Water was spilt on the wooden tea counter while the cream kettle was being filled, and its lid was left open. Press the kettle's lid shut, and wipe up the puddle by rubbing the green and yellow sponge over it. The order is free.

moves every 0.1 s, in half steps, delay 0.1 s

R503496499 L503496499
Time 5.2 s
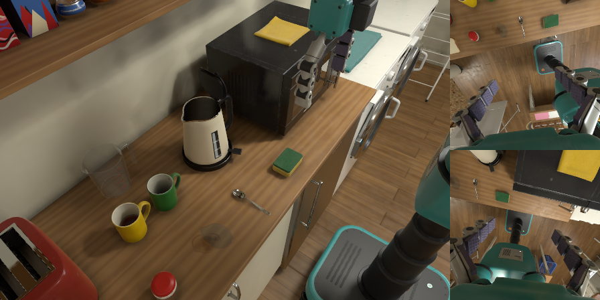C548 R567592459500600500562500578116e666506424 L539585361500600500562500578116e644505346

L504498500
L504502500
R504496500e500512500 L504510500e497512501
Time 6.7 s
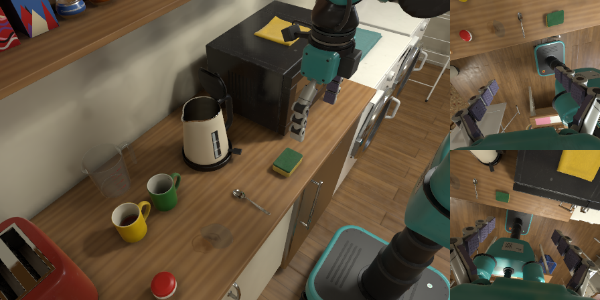C548 R567592459500600500562500578116e669524423 L539605361500600500562500578116e643524346

Re497552501 L503548499e497552501
Re496552502 L503544499e497552501
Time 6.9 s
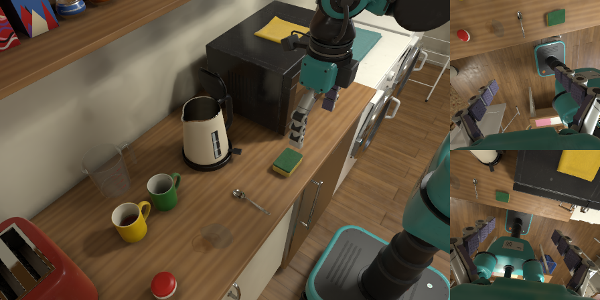C548 R567592459500600500562500578116e669528423 L539610361500600500562500578116e644528346

Re494548501 L503538499e498546499
Re494542501 L503534499e498540499
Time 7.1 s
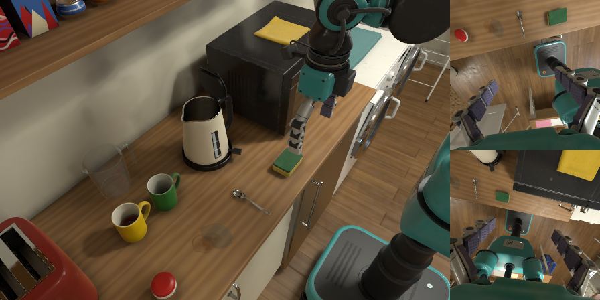C548 R567592459500600500562500578116e668533423 L539614361500600500562500578116e643533346

R504500500e494534501 L503528499e497532501
Re496526502 L504522500e497524501
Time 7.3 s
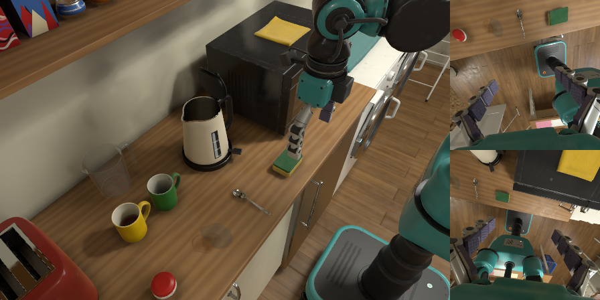C548 R567592459500600500562500578116e668537424 L539617361500600500562500578116e644536346

L504514500e497518501
L504508500
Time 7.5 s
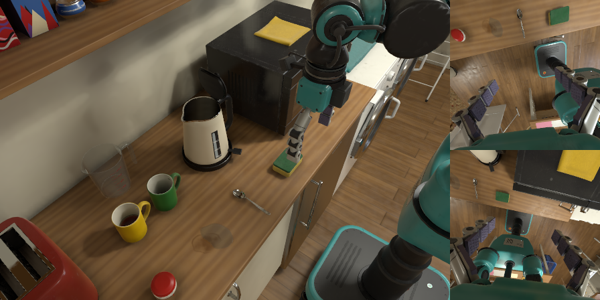C548 R568592459500600500562500578116e668539424 L539619361500600500562500578116e644539346

hold
hold
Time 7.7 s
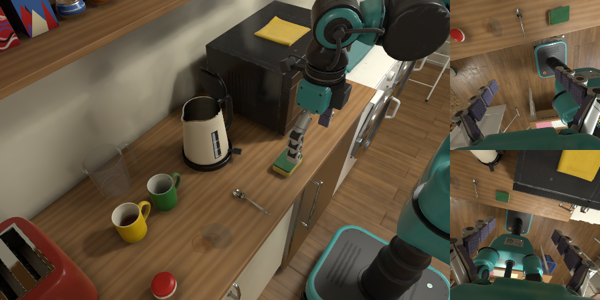C548 R568592459500600500562500578116e668540424 L539620361500600500562500578116e644540346

R503498499
hold
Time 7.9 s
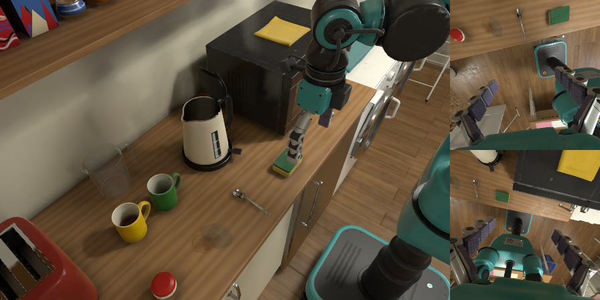C548 R568592459500600500562500578116e668540424 L539620361500600500562500578116e644540346

hold
L497498519502500504493
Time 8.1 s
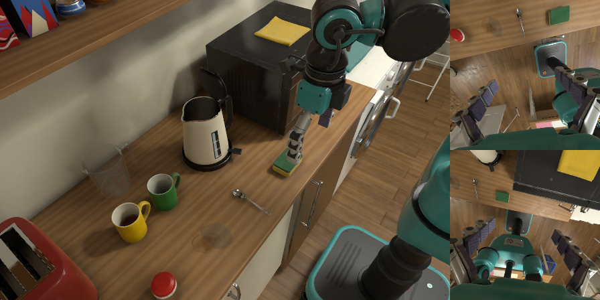C548 R567592459500600500562500578116e668540424 L539620361500600500562500578116e644540346

L490500541506502509477
L480504573510502514500
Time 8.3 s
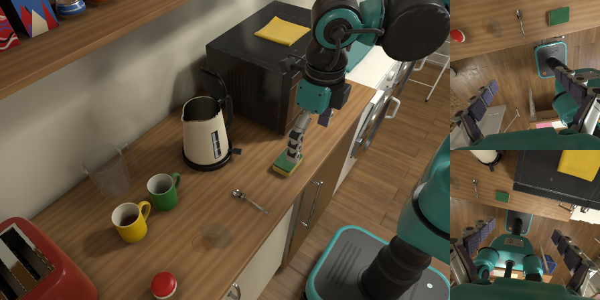C548 R567592459500600500562500578116e668540424 L538620362499600501562500578114e644540346

L472508596515504517469
L467510614518504521500
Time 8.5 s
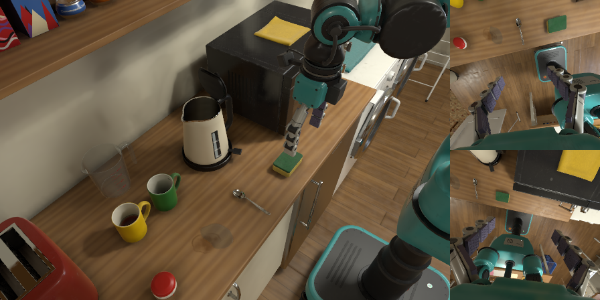C548 R568592459500600500562500578116e668540424 L536621369495600504563500578090e643540346

L464510627521504523476
L463510633523504524500
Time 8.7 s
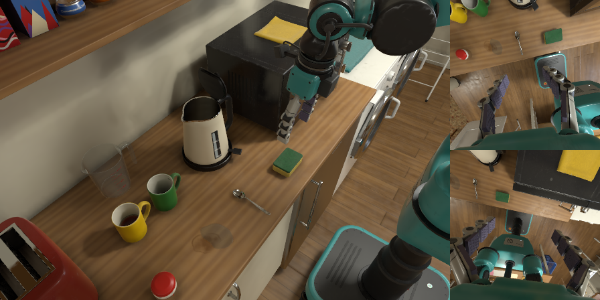C548 R567592459500600500562500578116e668540424 L533622379490599509564500577073e642540345

L463510636524504525476
L462510637524504525500
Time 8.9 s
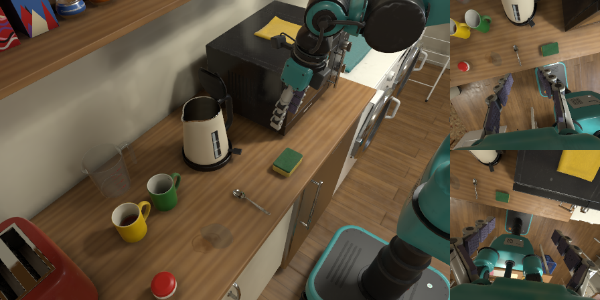C548 R567592459500600500562500578116e668540424 L530623390483597515565500576055e640540344

L461510634522504526477
L459510635522504526500
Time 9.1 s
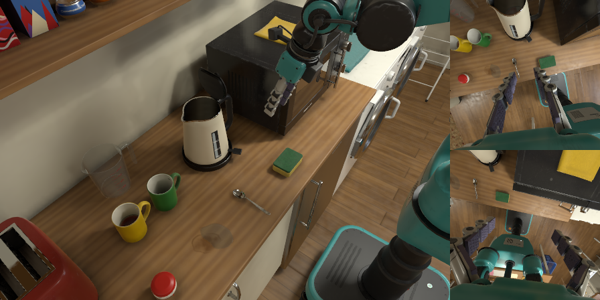C548 R568592459500600500562500578116e668540424 L527624401476595521566500575037e637539345

L457512634523504524478
L452514631523506524500
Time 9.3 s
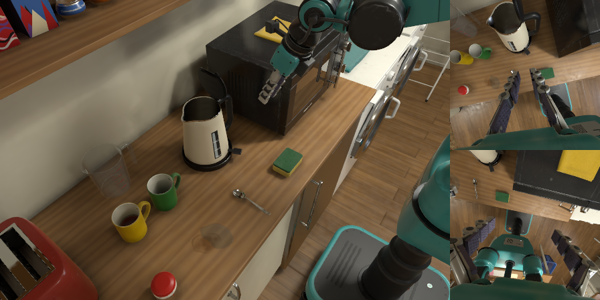C548 R568592459500600500562500578116e668540424 L523626413470592526567500575020e633539346

L445514626523506524488
L437516624518504521500
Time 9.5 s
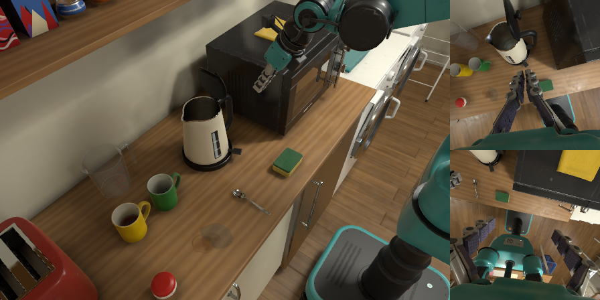C548 R568592459500600500562500578116e668540424 L519627424465588532568500574001e628539349

L432518618515502514500
L429520607
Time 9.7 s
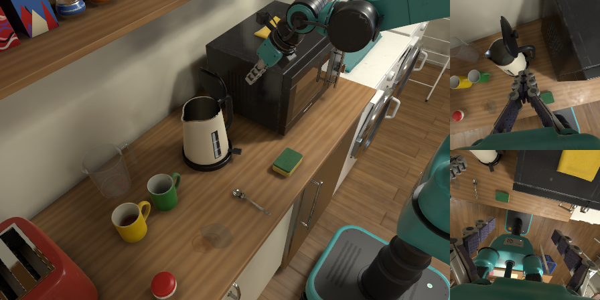C548 R568592459500600500562500578116e668540424 L513629435460584537568500573000e622539353

L433520590
L445516567
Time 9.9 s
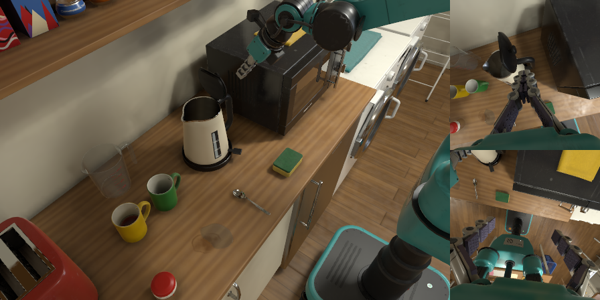C548 R567592459500600500562500578116e668540424 L507631444459582539569500573000e614540359

L459510545
L478504524
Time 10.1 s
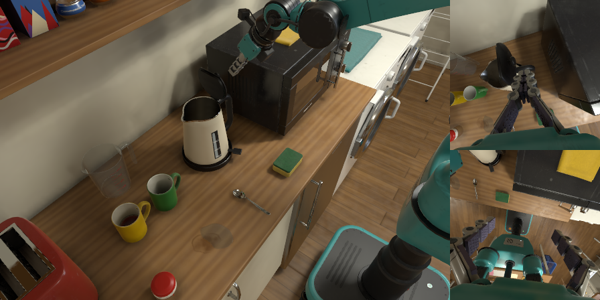C548 R567592459500600500562500578116e668540424 L502633450459582539569500573000e608542364

hold
hold
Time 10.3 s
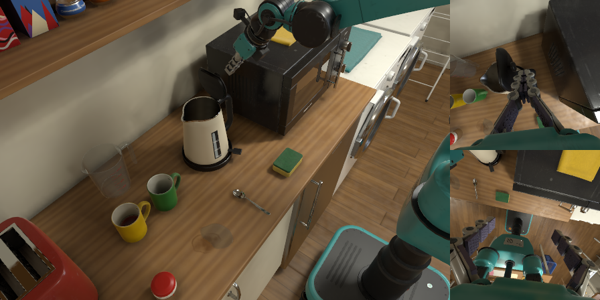C548 R567592459500600500562500578116e668540424 L500633452459582539569500573000e605544366

hold
hold
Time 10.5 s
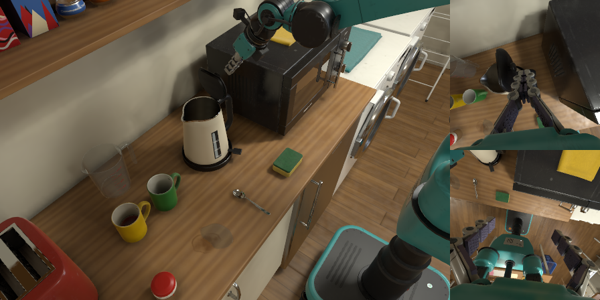C548 R568592459500600500562500578116e668540424 L500633452459582540569500573000e605544366

hold
hold
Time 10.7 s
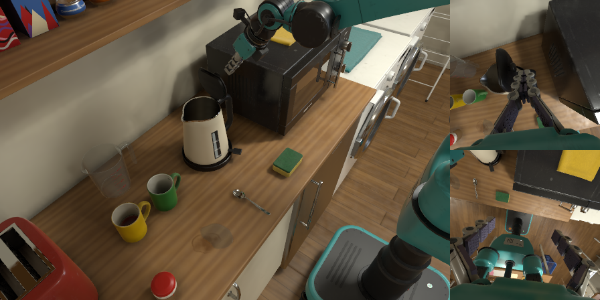C548 R568592459500600500562500578116e668540424 L500633452459582540569500573000e605544366

L503494499
hold
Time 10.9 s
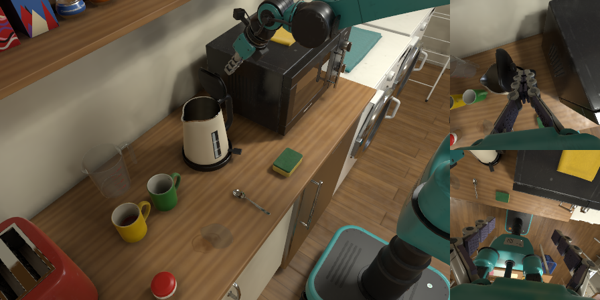C548 R568592459500600500562500578116e668540424 L500633452459582540569500573000e605544366

L504494498
hold
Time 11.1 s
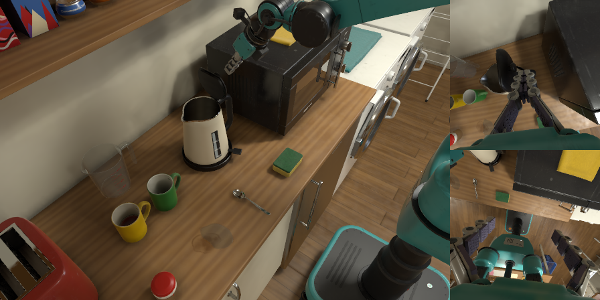C548 R568592459500600500562500578116e668540424 L500633452458582540569500573000e605544366

hold
L503496499
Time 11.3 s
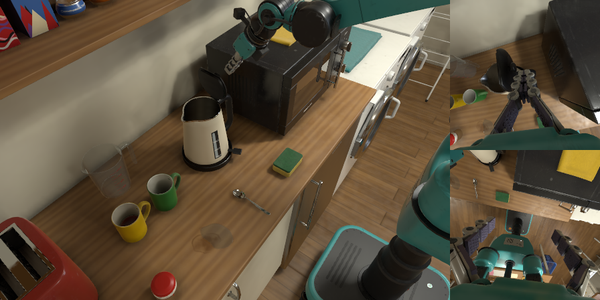C548 R568592459500600500562500578116e668540424 L500633452458582540569500573000e605544366

hold
L501496498
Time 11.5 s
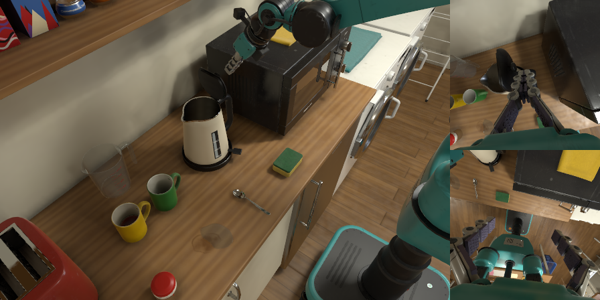C548 R568592459500600500562500578116e668540424 L500633452458582540569500573000e605544366

L491498487499500502500
L481502474
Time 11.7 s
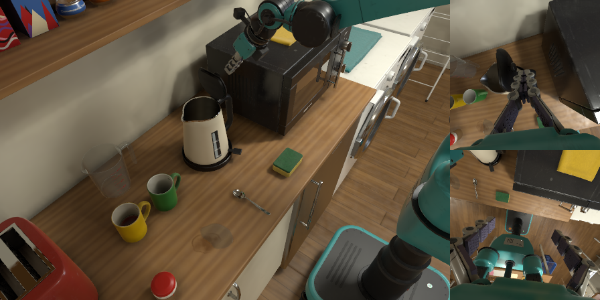C548 R568592459500600500562500578116e668540424 L500633451458582540569500573000e605544366

L468504461
L461506454
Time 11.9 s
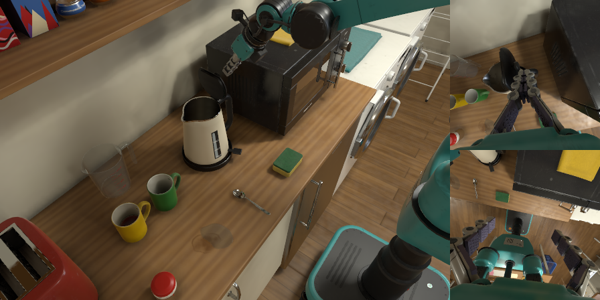C548 R568592459500600500562500578116e668540424 L498633449458582539569500573000e605544366

L459508450
L459510450
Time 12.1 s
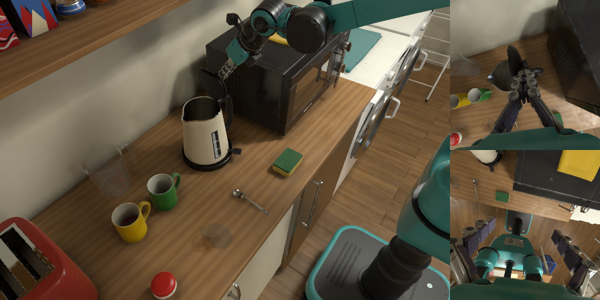C548 R568592459500600500562500578116e668540424 L494634445458582539569500573000e604544365

L460518451
L463524455
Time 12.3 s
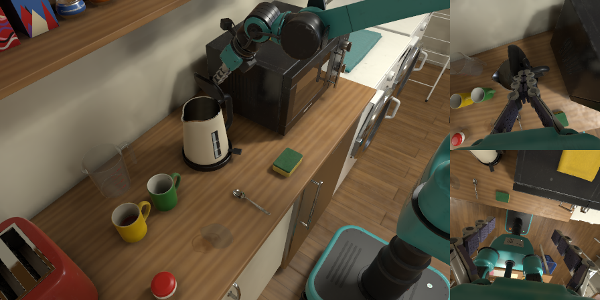C548 R567592459500600500562500578116e668540424 L491635441458582540569500573000e602544365

L465534458
L469540463
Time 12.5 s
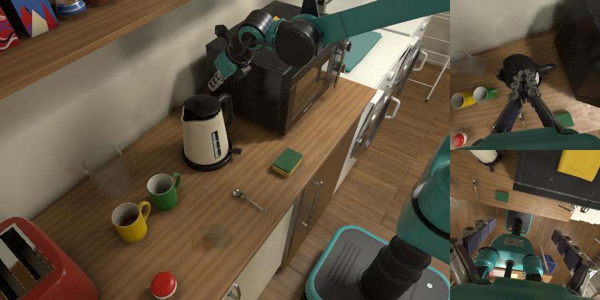C548 R568592459500600500562500578116e668540424 L487638437458582540569500573000e599545365

L474544469
L480544475
